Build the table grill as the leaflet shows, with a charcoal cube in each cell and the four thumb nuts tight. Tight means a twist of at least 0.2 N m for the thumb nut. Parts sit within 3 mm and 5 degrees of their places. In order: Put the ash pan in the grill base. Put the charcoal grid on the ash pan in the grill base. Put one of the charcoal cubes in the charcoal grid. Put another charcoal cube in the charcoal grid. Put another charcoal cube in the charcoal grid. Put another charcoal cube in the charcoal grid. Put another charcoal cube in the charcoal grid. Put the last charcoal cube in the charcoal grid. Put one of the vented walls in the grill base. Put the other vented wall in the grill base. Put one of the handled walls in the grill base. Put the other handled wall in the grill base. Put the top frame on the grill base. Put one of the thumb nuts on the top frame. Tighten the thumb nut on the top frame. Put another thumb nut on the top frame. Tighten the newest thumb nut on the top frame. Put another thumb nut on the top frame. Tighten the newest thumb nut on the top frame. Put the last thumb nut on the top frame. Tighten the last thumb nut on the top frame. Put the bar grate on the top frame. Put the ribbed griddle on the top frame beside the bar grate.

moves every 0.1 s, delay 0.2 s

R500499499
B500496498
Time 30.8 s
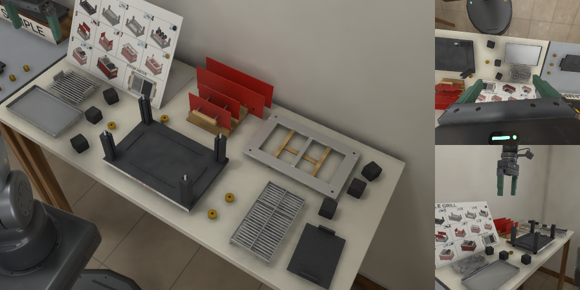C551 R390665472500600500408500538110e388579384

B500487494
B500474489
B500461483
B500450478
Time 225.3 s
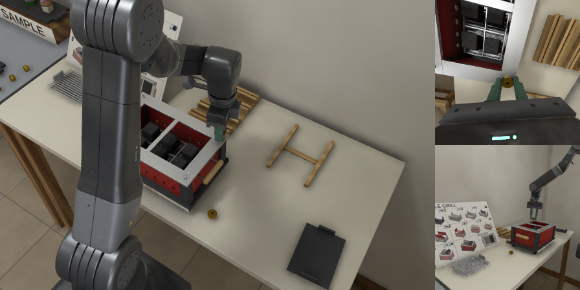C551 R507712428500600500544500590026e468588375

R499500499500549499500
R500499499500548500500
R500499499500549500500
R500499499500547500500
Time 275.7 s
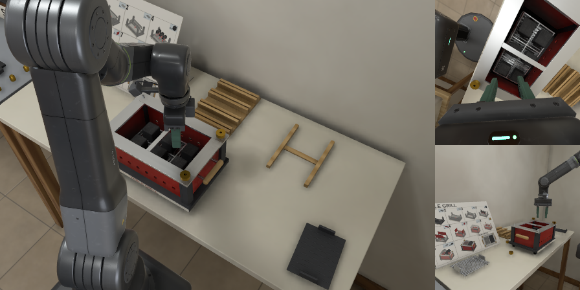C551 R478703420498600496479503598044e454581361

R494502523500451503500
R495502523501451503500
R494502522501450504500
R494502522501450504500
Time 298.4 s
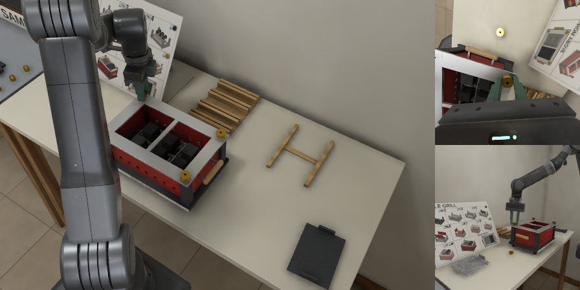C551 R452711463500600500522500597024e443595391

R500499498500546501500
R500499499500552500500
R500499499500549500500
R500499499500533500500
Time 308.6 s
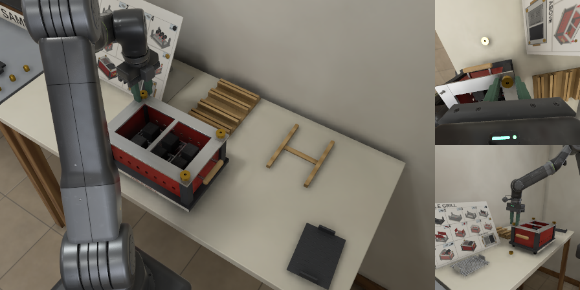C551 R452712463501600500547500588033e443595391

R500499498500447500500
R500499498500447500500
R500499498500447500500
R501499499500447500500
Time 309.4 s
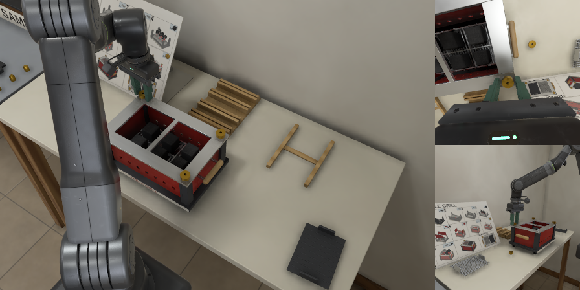C551 R452712463500600500411500545033e443595391

R500499499500447500500
R500499499500447500500
R500499498500447500500
R501499498500447500500
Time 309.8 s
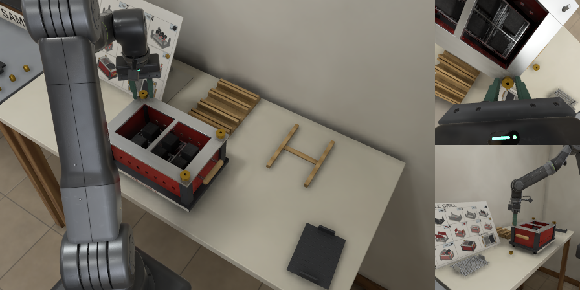C551 R452712463500600500405500467033e443595391

R501499499500447500500
R500499499500447500500
R500499498500447500500
R500499498500447501500
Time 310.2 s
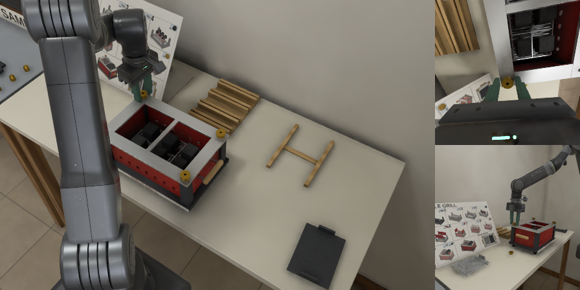C551 R452712463500600500457500410033e443595391

R501499499500448501500
R501499499500448500500
R500499498501447500500
R500499498501447500500
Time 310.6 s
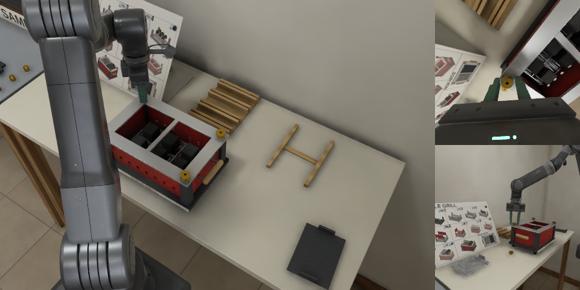C551 R452712463500600500525500403033e444595391

R501499499500447500500
R500500499500449500500
R500500499500460500500
R500499498500474500500
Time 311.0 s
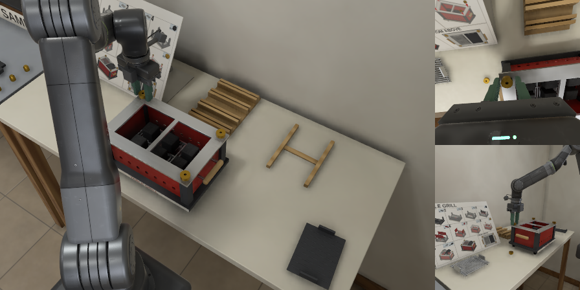C551 R452712463500600500591500459033e443595391

R501498498500487500500
hold
R500499499
hold
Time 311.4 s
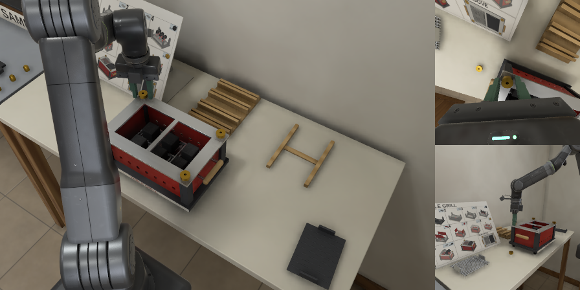C551 R452712463500600499600500491033e443595391

hold
hold
R501499498501509500467
R501499498501520500500
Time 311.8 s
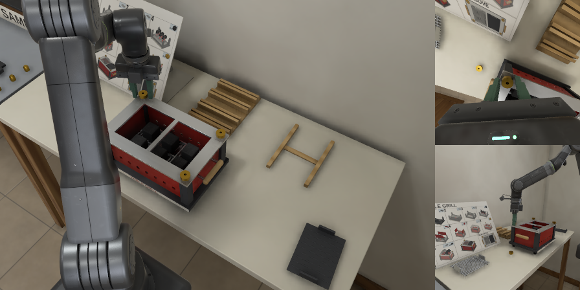C551 R452712463500600499600500491033e443595391

R501499499500534500500
R500499499500546500500
R500500499500551500500
R501500498500553500500
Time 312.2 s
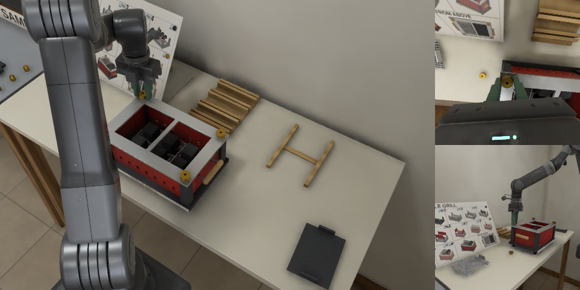C551 R452712463500600500584500446024e443595391

R501500498500553500500
R501500498500553500500
R501500498500553500500
R501500498500553500500
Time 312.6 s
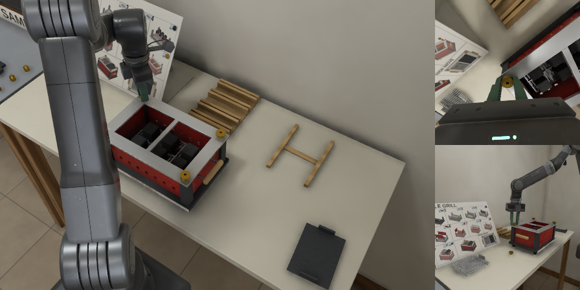C551 R452712463500600500521500402024e443595391

R501500498500553500500
R501500498500553500500
R501500498500553500500
R501500498500551500500
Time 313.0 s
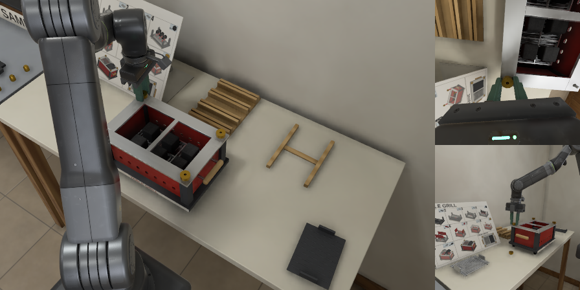C551 R452712463500600500444500417024e443595391

R501500498500538500500
R501500498500525500500
R501500498500519500500
R501500498500518500500
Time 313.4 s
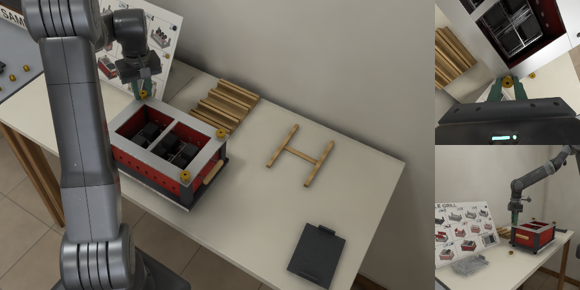C551 R452712463500600500408500461024e443595391

R501500498500517500500
R501500498500519500500
R501500498500532500500
R501500498500546500500
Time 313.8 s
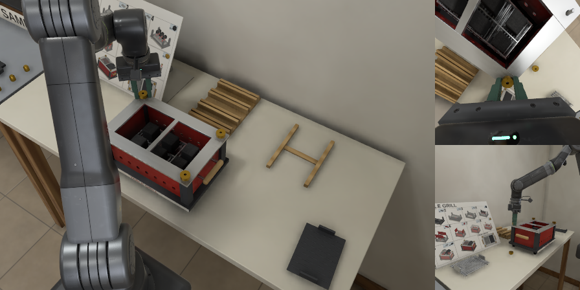C551 R452712463500600500401500488024e444595391

R501500498500552500500
R501500498500553500500
R501500498500553500500
R501500498499550500500
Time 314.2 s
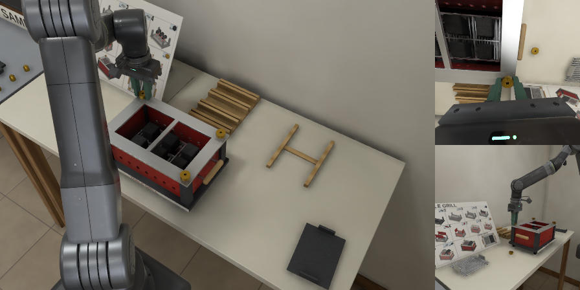C551 R452712463500600500418500558024e444595391

R501499498499538500500
R501499498500525500500
R501499498500519499500
R501499498500517499500
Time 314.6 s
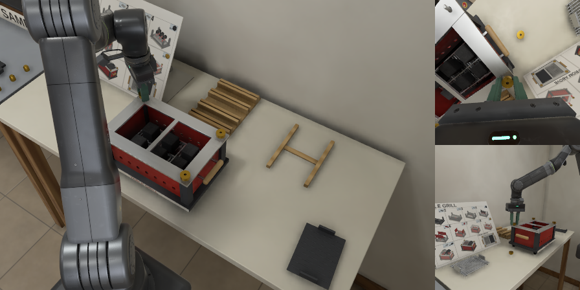C551 R452712463500600500460500592024e444595391

R501499498500517500500
R501499498500520500500
R501499498500532500500
R500499498500545500500
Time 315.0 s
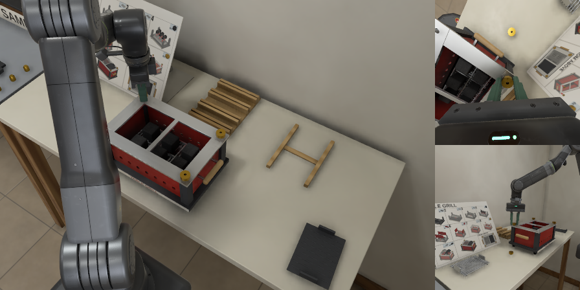C551 R452712463500600500491500600024e444595391

R500499498500551500500
R501499498500553500500
R501499498500553500500
R501499498500551500500
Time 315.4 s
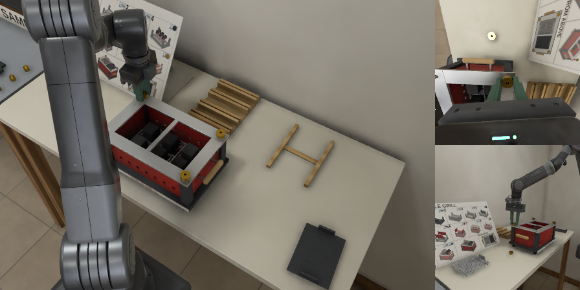C551 R452712463500600500551500586024e443595391

R501499498500540500500
R501499498500526500500
R501499498500513500500
hold
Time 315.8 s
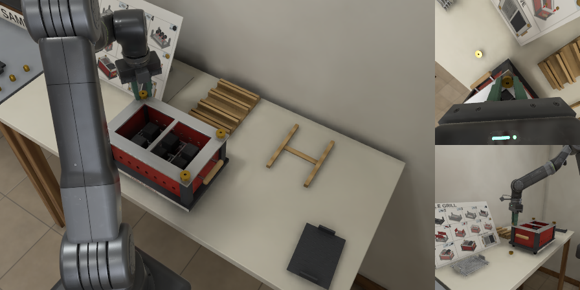C551 R452712463500600500594500533024e443595391

R501499498500501500500
hold
hold
R501499498500490500510
